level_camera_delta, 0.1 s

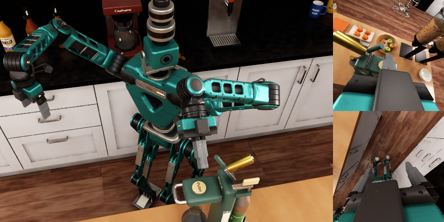R -460 819 800, 0 100 0, -83 0 55, 94. L 100 705 487, 15 57 -80, -95 -15 -28, 0. Camera 2093, 0 72 69, 100 -1 0

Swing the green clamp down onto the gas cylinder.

R500500500 L516497495501489505500
